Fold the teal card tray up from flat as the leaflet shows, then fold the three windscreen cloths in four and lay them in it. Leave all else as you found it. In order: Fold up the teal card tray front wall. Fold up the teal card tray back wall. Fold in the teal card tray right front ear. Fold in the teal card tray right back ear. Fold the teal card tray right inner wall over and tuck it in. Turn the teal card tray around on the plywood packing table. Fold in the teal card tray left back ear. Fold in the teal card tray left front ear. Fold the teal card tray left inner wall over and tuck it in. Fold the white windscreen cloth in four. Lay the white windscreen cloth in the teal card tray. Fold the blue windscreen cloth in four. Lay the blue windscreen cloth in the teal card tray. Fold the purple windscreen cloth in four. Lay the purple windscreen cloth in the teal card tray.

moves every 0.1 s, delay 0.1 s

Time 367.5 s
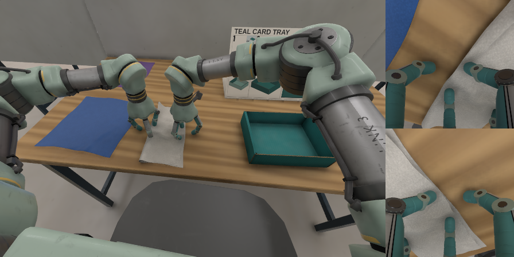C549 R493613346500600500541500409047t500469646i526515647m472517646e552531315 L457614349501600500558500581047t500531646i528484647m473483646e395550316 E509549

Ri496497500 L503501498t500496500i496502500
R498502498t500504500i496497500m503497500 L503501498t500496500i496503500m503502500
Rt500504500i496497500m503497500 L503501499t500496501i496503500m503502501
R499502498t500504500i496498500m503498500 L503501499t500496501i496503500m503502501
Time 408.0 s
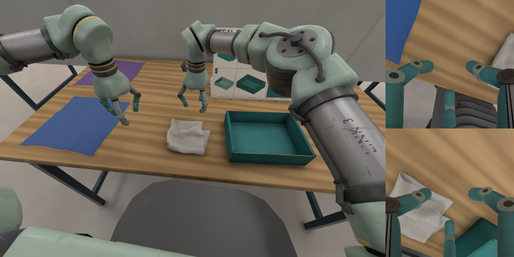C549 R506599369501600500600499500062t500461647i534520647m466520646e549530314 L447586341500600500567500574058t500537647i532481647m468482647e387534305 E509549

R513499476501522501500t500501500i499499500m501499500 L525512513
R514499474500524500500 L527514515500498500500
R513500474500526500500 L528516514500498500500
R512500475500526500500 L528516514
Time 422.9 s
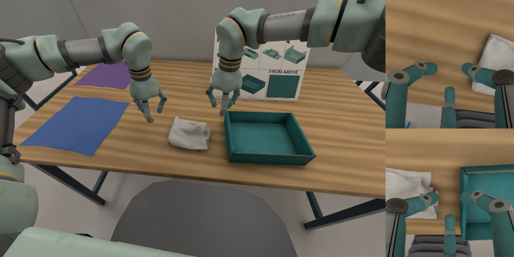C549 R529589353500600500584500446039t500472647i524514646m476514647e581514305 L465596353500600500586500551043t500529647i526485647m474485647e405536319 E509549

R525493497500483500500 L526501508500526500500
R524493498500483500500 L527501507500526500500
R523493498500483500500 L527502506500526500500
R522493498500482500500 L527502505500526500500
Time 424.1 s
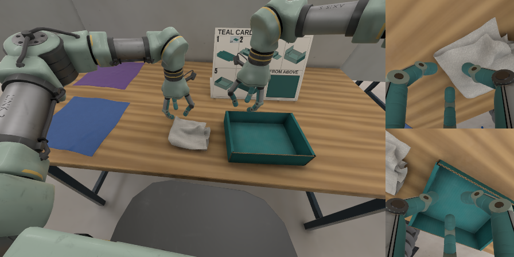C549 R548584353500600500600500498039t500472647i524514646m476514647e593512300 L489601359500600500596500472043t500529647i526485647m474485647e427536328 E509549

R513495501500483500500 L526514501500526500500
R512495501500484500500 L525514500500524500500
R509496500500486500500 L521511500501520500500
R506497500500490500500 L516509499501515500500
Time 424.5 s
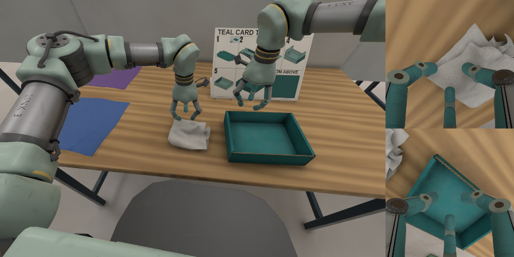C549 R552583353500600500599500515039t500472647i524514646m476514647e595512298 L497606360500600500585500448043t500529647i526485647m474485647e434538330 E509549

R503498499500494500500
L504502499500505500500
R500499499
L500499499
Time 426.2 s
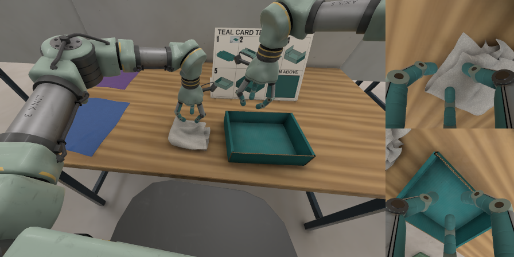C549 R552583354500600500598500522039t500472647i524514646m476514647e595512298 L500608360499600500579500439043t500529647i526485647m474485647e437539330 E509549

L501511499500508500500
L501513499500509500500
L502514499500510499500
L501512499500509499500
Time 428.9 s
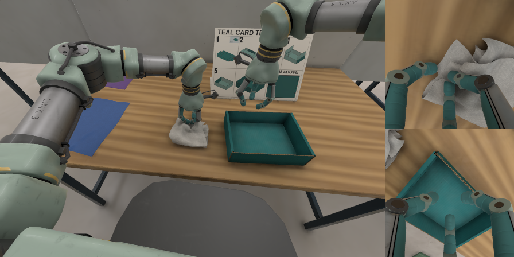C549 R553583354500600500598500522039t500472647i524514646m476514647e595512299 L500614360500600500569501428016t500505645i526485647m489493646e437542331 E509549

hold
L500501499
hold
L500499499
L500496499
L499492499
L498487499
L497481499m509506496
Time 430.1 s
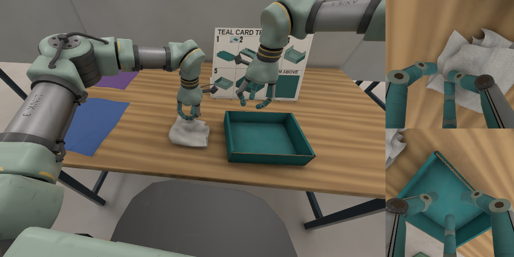C549 R553583354500600500598500522039t500472647i524514646m476514647e595512298 L499606360500600501569500428016t500506645i526485647m490494646e435537330 E509549

L489477499
L487478499
L486479499
L485480499
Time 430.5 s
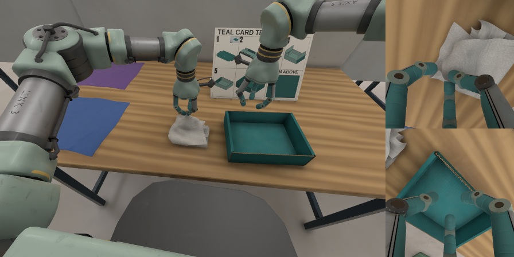C549 R553583354500600500598500522039t500472647i524514646m476514647e595512298 L495600360500600501569500428016t500506645i526485647m490494646e432532328 E509549

L485482498
L487485498
L489489498
hold
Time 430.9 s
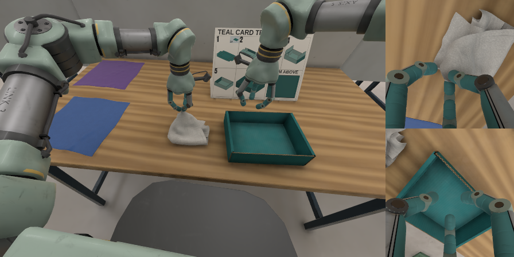C549 R553583354500600500598500522039t500472647i524514646m476514647e595512298 L491595360500600500569500428016t500506645i526485647m490494646e429530327 E509549

hold
hold
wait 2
R496500500 L498498498499500498500
R491502501500499500500 L496497495499500496500
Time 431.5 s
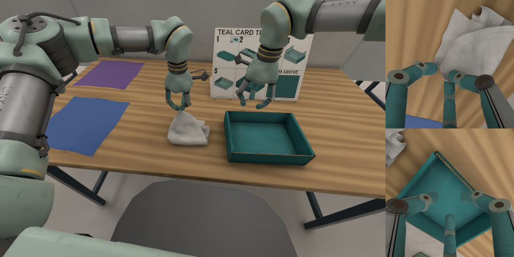C549 R553583354500600500598500522039t500472647i524514646m476514647e595512298 L490595360500600500569500428016t500506645i526485647m490494646e428529327 E509549

R482505504500498500500 L491495491499500492500
R473507507500497500500 L487493487499500488500
R466509509501497500500 L483492484498500485500
R462511511501496500500 L482492483497500483500
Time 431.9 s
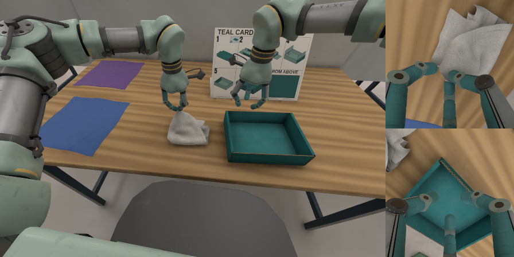C549 R546585356500600500597500524039t500472647i524514646m476514647e590513302 L487593357510599499569492428016t500506645i526485647m490494646e419531324 E509549

R461512511 L481492482497500482500
R461512512500496500500 L482492482497500481500
R462512511 L482491482498500482500
R464511510500496500500 L483492483498500483500
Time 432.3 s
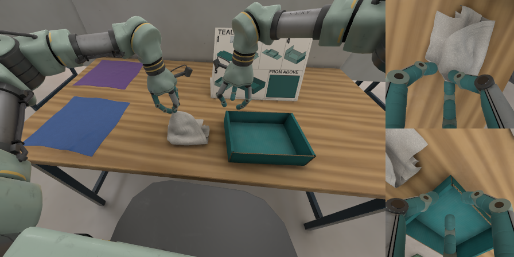C549 R535589360501600500596499528039t500472647i524514646m476514647e580517307 L483591352529596496566478428016t500506645i526485647m490494646e405537319 E509549

R471508508 L486493485498500486500
R478506505 L490495489498500489500
R488503503 L495496493
hold
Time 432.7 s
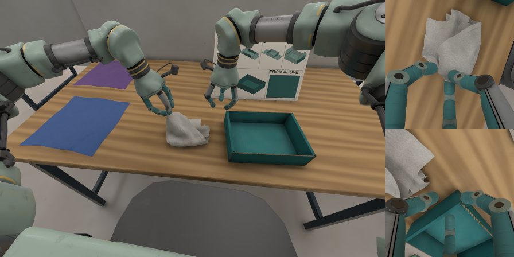C549 R527592362501600500595499530039t500472647i524514646m476514647e573519310 L479590348541591495562468429016t500506645i526485647m490494646e396541314 E509549

hold
hold
hold
hold
hold
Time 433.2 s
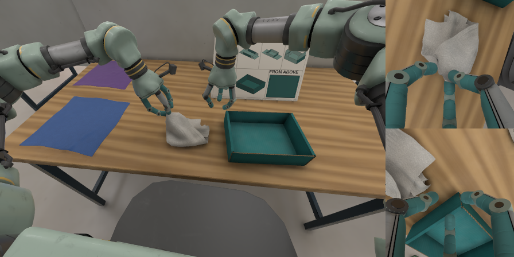C549 R526592362501600500595499530039t500472647i524514646m476514647e572520310 L479590348542591494562467429016t500506645i526485647m490494646e395541313 E509549

hold
L501499498
R502498498
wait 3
R501499499 L501499499
hold
hold
R497501500500499500500 L501499499500500499500
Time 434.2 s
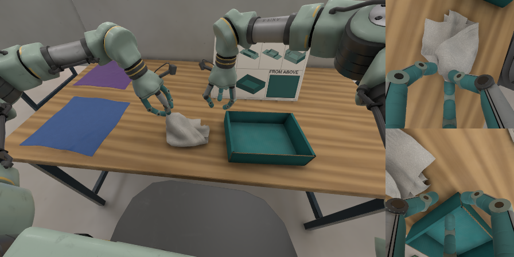C549 R526592362501600500595499530039t500472647i524514646m476514647e572520310 L479590348542591494562467429016t500506645i526485647m490494646e395542313 E509549

R493502502 L500499498500500498500
R485506506500497500500 L498499497500500496500
R478509509500497500500 L496499496500500495500
R472513511500496500500 L495500496499500493500
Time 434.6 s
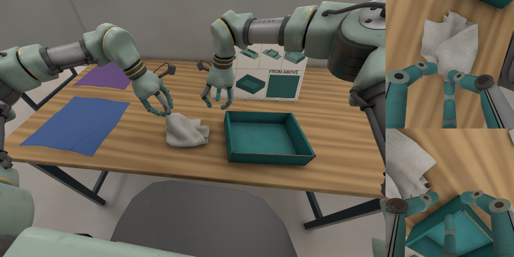C549 R523593364501600500595499532039t500472647i524514646m476514647e568522311 L479590348544589494561465429016t500506645i526485647m490494646e394543312 E509549

R469515511500496500500 L495500495499500492500
R469518509501495500500 L495500495499500492500
R469519508501495501500 L495501495499500492500
R470520505 L495500495499500492500
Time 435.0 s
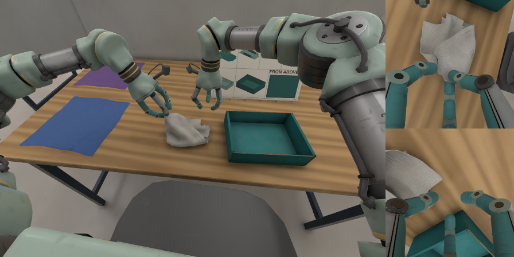C549 R514599367501600500593499536039t500472647i524514646m476514647e558527313 L477590347552585493558460429016t500506645i526485647m490494646e390546309 E509549

R471521504501497501500 L495501495499500491500
R472523501 L496501495499500492500
R474523499500499500500 L496500495499500492500
R480520498 L497500496499500494500
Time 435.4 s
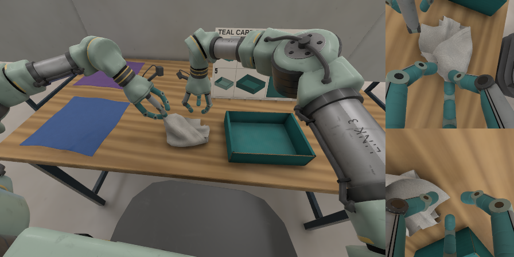C549 R505606369500600500592500539039t500472647i524514646m476514647e550534315 L476591345559581492554454430016t500506645i526485647m490494646e387549306 E509549

R486515497 L498500496499500495500
R492509497 L499500497
hold
hold
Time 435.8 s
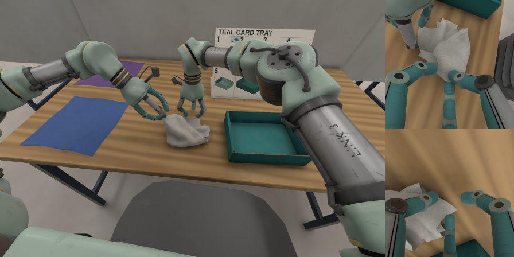C549 R501610368500600500592500539039t500472647i524514646m476514647e546537315 L476591345562578492552451430016t500506645i526485647m490494646e385551305 E509549

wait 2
R500499498500498500500
R499499497500496500500 L500500499
R497499496500492500500 L501501499
R495499495500489500500 L501502499
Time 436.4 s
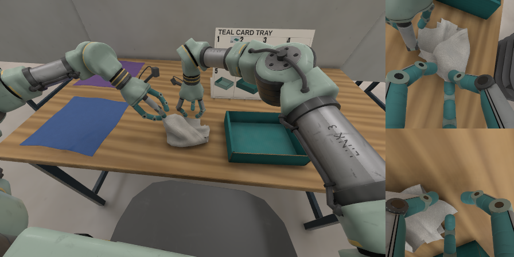C549 R501610368500600500591500541039t500472647i524514646m476514647e545537315 L475591345562578492552451430016t500506645i526485647m490494646e385551305 E509549

R495500495501485500500 L501503499
R495501495501484500500 L501504498
R497504496500485500500 L501504498
R499507497500487500500 L501504498
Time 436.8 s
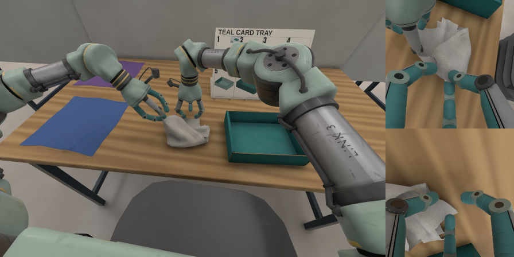C549 R499610367500600501585499553039t500472647i524514646m476514647e545537315 L475593345562578492552451430016t500506645i526485647m490494646e385552305 E509549

R500511498 L501503499
R501512498
R501509498
R501505498
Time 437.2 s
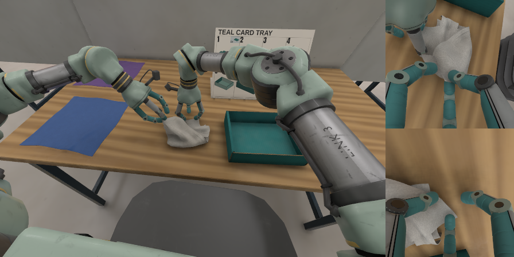C549 R498614367500600500579499561039t500472647i524514646m476514647e544539315 L475594345562578492552451430016t500506645i526485647m490494646e385552305 E509549

hold
Rm499500500
L500499499
hold
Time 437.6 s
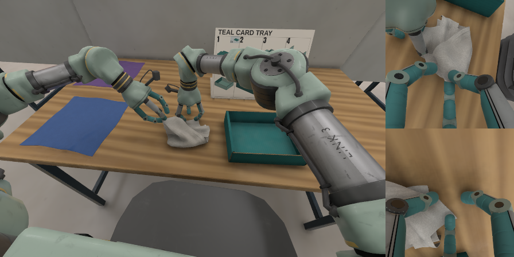C549 R498614367501600500579499561039t500472646i524514646m476514646e544540315 L475594345562578492552451430016t500506645i526485647m490494646e385552305 E509549

hold
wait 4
Rt500508501m505497501
hold
Rt500508501m505497501
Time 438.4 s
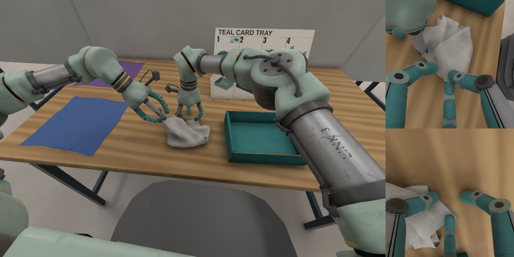C549 R498614367501600500579499561036t500476647i524514646m478513647e544540315 L475594345562578492552451430016t500506645i526485647m490494646e385552305 E509549

Rt500509500m507496499
Rt500509500m507496499
Rt500509499m508495498
Rt500509499m508495498
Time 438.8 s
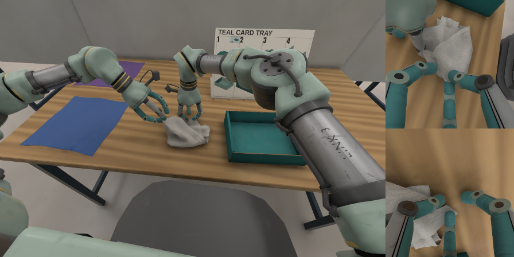C549 R498614367500600500579500561023t500486648i524514646m485509646e544540315 L475594345562578492552451430016t500506645i526485647m490494646e385552305 E509549

Rt500511497m508495497
Rt500512496m508495497
Rt500515493m508495497
Rt500507495
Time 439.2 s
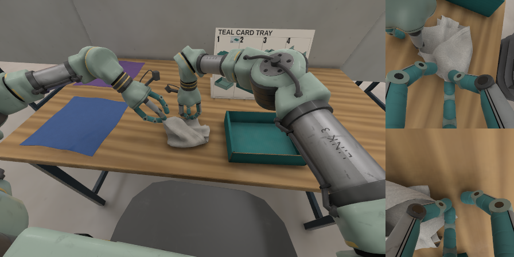C549 R498615367500600500579499561011t500497645i524513646m493506644e544540315 L475594345562578492552451430016t500506645i526485647m490494646e385552305 E509549

Rt500503497
Rt500501497
Rt500502498
hold
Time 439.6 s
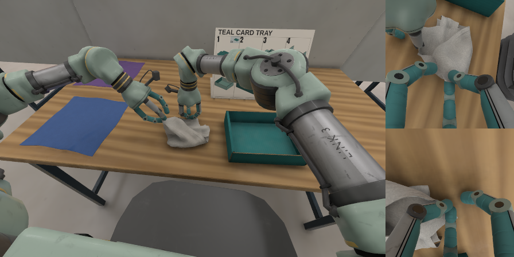C549 R498615367500600501579499561011t500495645i524513646m494505645e544540315 L475594345562578492552451430016t500506645i526485647m490494646e385552305 E509549

hold
R501499498
R501497498
R501494498
R503490497
R505485496
R510481494
R513478492
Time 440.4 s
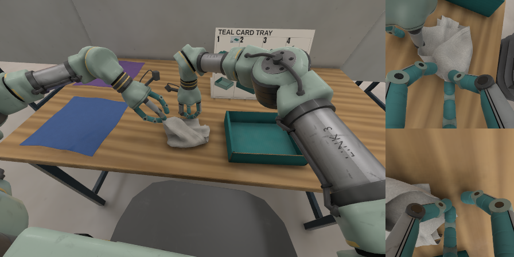C549 R499612367501600500579499561011t500495645i524514646m494505645e546537315 L475594345562578492552451430016t500506645i526485647m490494646e385552304 E509549

R514477491
R514477490
R513477490
R513477489
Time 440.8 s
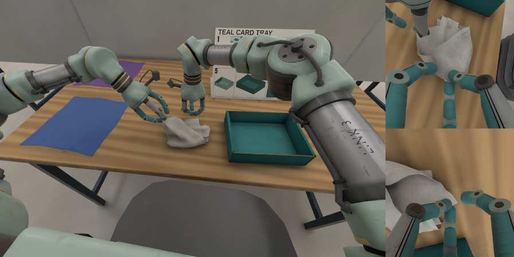C549 R503606365500600501579499561011t500495645i524514646m494505645e552531314 L475594345562578492552451430016t500506645i526485647m490494646e385552304 E509549

R513478489
R512479489
R510483491
R508487492
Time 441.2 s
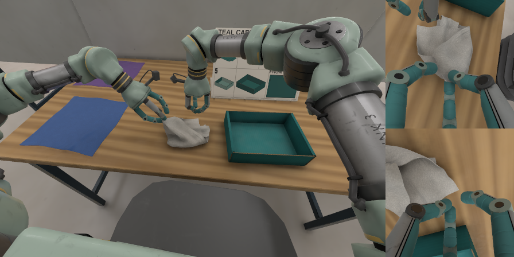C549 R506600362500600501579499561011t500495645i524514646m494505645e557526313 L475594345562578492552451430016t500506645i526485647m490494646e385552304 E509549

hold
R503495496
hold
hold
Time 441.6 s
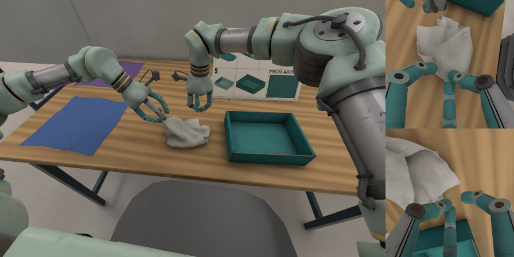C549 R508598361500600500579499561011t500495645i524514646m494505645e558524313 L475594345562578492552451430016t500506645i526485647m490494646e385552304 E509549

hold
hold
R499500501t500482502i496498500m487507502
R496501502t500480501i502502500m480511502
R492503506500501500500
